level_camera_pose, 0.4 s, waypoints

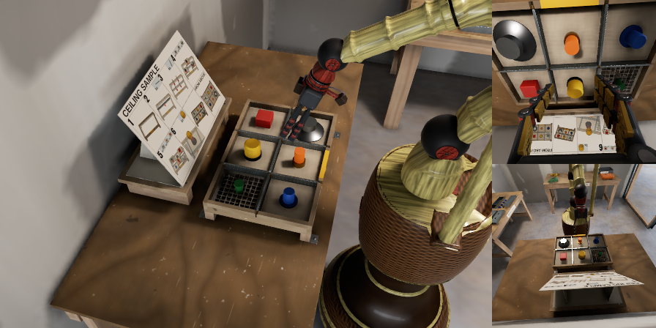R 115 925 970, -32 94 10, -29 0 -96, 72. Base. Camera 1978, -2 75 66, 100 2 0
R529731493468594510471500404072 B500500500

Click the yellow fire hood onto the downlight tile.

hold
